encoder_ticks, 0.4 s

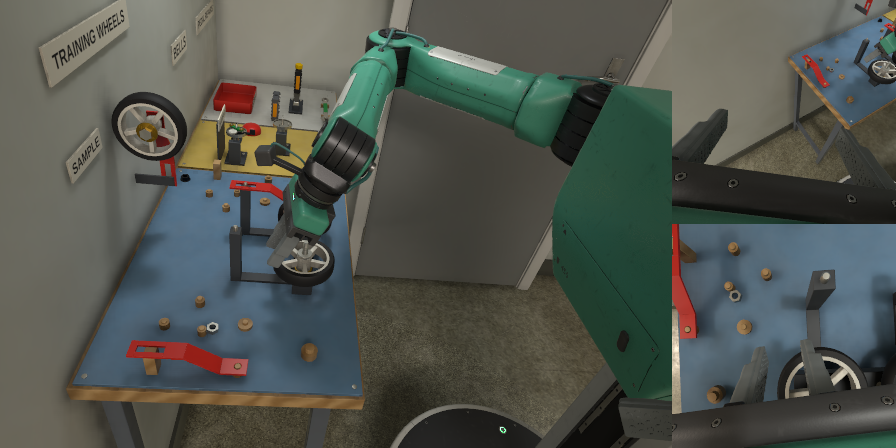R joints 89 44 -94 120 -117 78 73, 570 -149 934, 42 4 -91, 11 -99 0, 33. L joints 26 72 30 144 -80 90 16, 378 317 1207, 71 -39 -59, -59 -79 -18, 110. Torso joints 597. Base. Camera 553 392 1413, -11 -79 -61, -99 4 13
3059,2546,979,3410,717,2940,2878,33,2349,2863,2393,3686,1143,3072,2230,110,597,0,0,2048

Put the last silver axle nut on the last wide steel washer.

3026,2458,961,3246,744,2794,2617,33,2349,2863,2394,3686,1144,3073,2230,110,597,0,0,2048
